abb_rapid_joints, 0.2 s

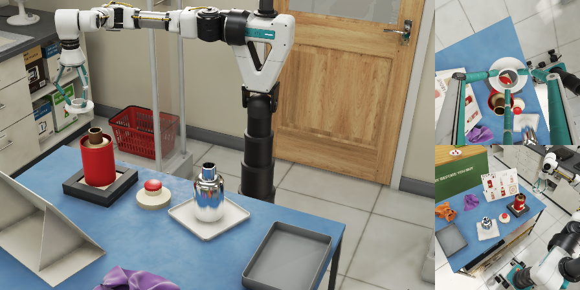R joints 85 86 -69 108 94 -105 -99, 439 -550 275, 0 0 -100, -53 85 0, 49, tips 0 -29 198, 27 16 199, -28 16 199. Torso joints 462. Base. Camera 1950 530 1140, -81 -30 -50, -35 94 0
MoveAbsJ [84.6,85.6,-68.9,107.6,94.2,-104.7,-99.4], vmax, fine, tool0;
g_MoveTo 48.9;
Set_thumb [0.0,-28.7,198.2];
Set_index [27.1,16.1,199.2];
Set_middle [-27.9,16.4,199.1];
Set_torso [461.6];
Set_base [0.0,0.0,0.0];

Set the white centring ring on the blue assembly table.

MoveAbsJ [80.3,91.3,-71.5,108.4,92.7,-98.2,-104.6], vmax, fine, tool0;
g_MoveTo 33.5;
Set_thumb [0.0,-9.8,193.2];
Set_index [-0.4,1.0,189.7];
Set_middle [-0.4,1.4,189.6];
Set_base [-0.1,0.1,0.0];
